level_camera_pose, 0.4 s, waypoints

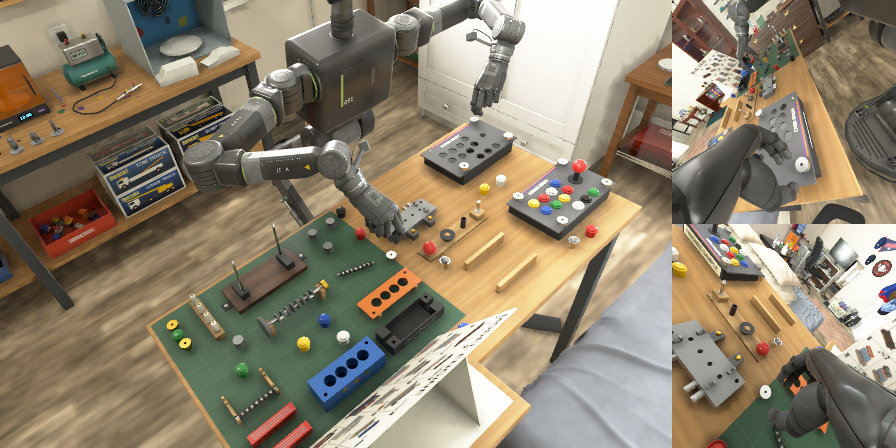R 27 847 817, -1 100 0, 86 1 -50, 37, tips 15 21 124, 23 73 126, 6 73 126, -10 40 66, -22 39 60. L 356 832 1293, 0 100 0, 56 0 83, 32, tips 15 -23 124, 24 -70 125, 6 -70 126, -10 -40 66, -21 -39 60. Base. Camera 1735, -7 70 71, 99 10 0
R507712454499600500586501450037t500500500i500500500m500500500r500500500l500500500 L589708573500600500556500583032t500500500i500500500m500500500r500500500l500500500 B500500500

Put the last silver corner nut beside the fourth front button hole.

R511719452500600500594500465037i500500499m500499500l500501500 L597701573500600500529500596032i500501500
